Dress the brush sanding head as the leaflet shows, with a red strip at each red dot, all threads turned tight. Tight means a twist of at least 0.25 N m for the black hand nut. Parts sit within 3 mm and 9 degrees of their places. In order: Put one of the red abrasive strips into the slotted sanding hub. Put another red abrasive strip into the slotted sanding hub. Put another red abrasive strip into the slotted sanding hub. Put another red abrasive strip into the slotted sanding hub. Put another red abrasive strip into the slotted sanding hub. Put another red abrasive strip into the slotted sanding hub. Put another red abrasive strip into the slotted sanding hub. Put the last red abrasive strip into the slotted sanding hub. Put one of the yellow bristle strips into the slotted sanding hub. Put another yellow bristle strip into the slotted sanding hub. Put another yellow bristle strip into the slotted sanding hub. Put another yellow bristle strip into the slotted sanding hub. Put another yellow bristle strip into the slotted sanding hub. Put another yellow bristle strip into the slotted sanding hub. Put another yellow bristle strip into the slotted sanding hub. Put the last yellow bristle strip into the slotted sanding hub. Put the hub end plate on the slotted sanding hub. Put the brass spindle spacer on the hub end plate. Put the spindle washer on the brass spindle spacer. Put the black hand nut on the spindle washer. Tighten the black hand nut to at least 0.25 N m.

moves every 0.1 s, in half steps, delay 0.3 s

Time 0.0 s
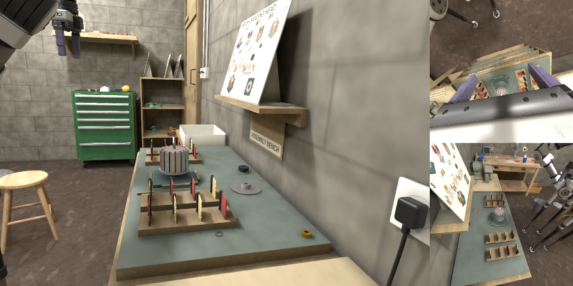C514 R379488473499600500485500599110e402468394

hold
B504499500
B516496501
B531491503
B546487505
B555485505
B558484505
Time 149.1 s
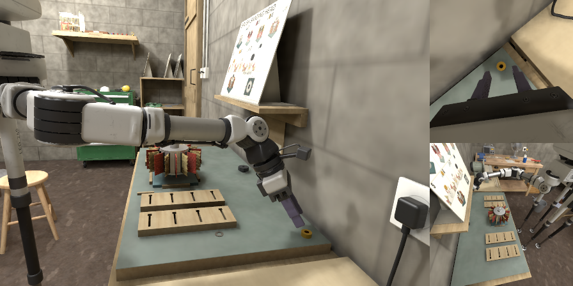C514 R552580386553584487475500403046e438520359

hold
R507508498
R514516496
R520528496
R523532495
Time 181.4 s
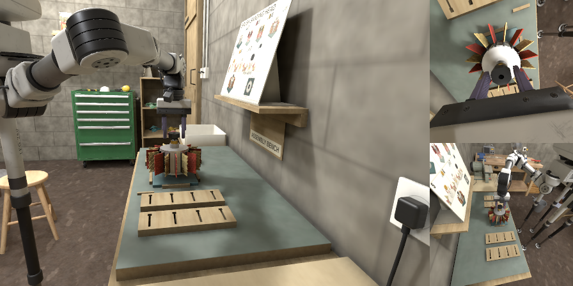C514 R466551466499600500403499478050e445486378

R500500500500380500500
R500500500500374500500e511542497
R500500500500374500500
R500500500500374500500
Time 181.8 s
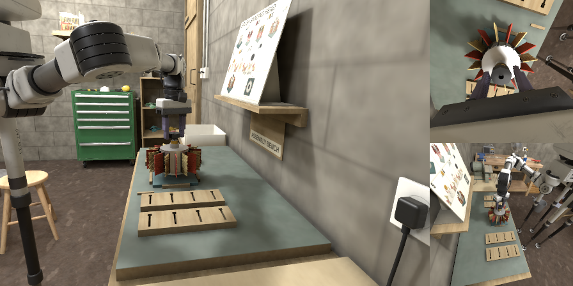C514 R466551466499600500438499421050e447493378

R499500502501374498500
R499500502501372498500
R500500500500372500500e508536501
R500500500500374500500
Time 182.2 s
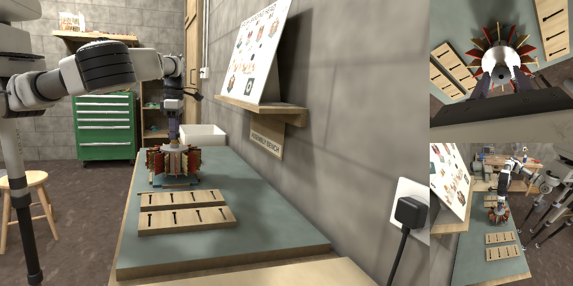C514 R465551466499600500521500402050e449500377

R500502500500374500500
R500500500500374500500
R500500500500374500500e499494502
R500500500500374500500
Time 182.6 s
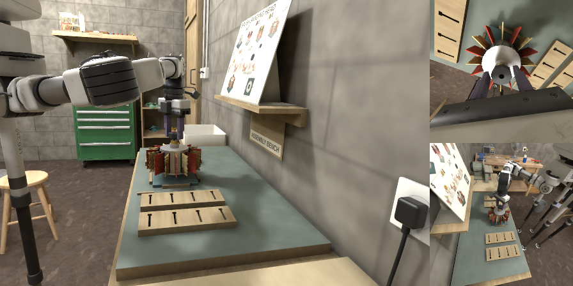C514 R465552466499600500589501454050e450506378

R500500500500372500500
R500500500500372500500e501504503
R500500500500374500500e498490499
R500500500500374500500
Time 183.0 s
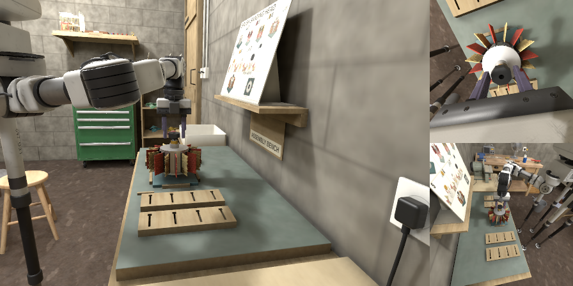C514 R465551466499600500592501539050e450507378

R500500500500374500500
R500500500500372500500e499496497
R500500500500372500500e497486497
R500500500500376500500
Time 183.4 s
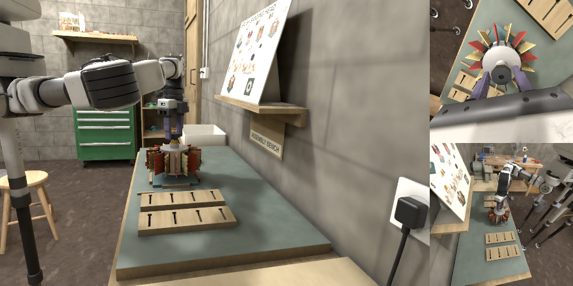C514 R465551466499600500528500596050e451508378

R500500500500380500500
R500500500500398500500
R500500500500426500500
R500500500500458500460
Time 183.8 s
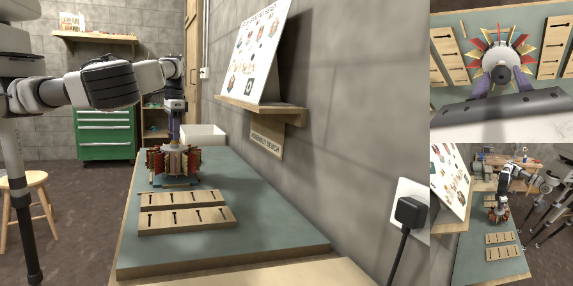C514 R465551466499600500446499584050e450508378

R502500501500482500460
R500500500500496500460
R500500500500500500460
R500500500500500500490
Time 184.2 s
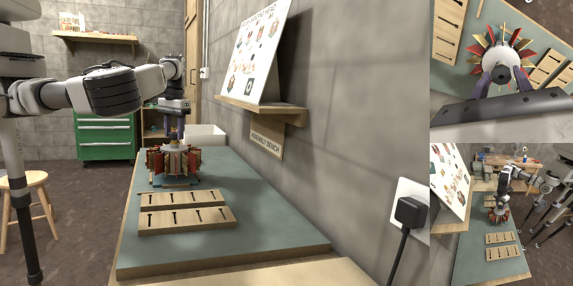C514 R465551466499600500419499559045e451510378

R500500500500500500490
R500500500500510500490
R500500500500526500500
R500500500500552500500
R500500500500584500500
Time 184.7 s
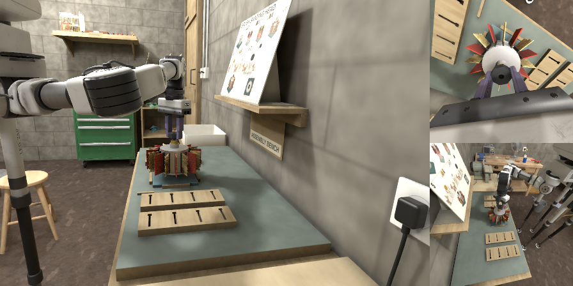C514 R466551466499600500419499559038e451510378

R500500500500610500500
R500500500500622500500
R498500499500626500500
R498500499500628500500
